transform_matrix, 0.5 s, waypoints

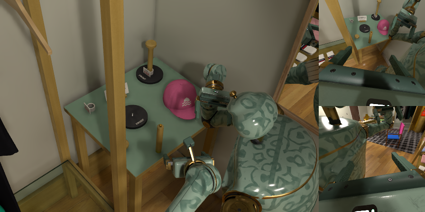R 285 -99 353, -27 93 -24, 94 31 15, 110. L 317 151 417, 42 -69 -60, -87 -50 -3, 110. Base. Camera 179 837 1349, 22 -66 -72, -93 -37 5
right matrix: -0.213 0.938 -0.275 0.285 0.182 0.314 0.932 -0.099 0.960 0.148 -0.237 0.353; gripper: 0.110
left matrix: 0.279 -0.866 0.416 0.317 -0.529 -0.500 -0.686 0.151 0.802 -0.029 -0.597 0.417; gripper: 0.110
base: 0.000 0.000 0.000

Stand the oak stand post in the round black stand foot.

right matrix: -0.338 0.897 -0.283 0.349 0.641 0.440 0.629 -0.032 0.689 0.032 -0.724 0.299
left matrix: 0.278 -0.866 0.416 0.317 -0.529 -0.500 -0.686 0.151 0.802 -0.029 -0.597 0.417
